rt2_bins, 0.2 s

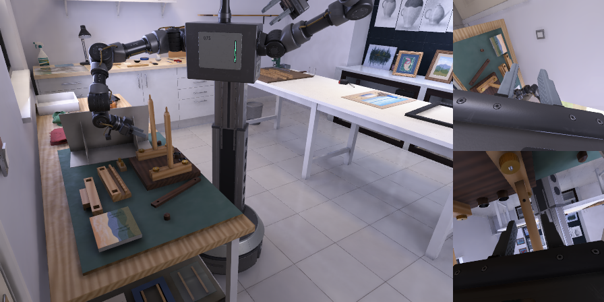R 370 -328 176, -62 57 -54, -71 -70 8, 40. L 551 280 718, 60 -62 -50, 1 -63 78, 34. Base. Camera 1577 409 736, -87 -22 -43, -25 97 1

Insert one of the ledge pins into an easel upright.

0 138 119 127 83 137 116 162 128 128 128 128 128 128 177 128 128 128
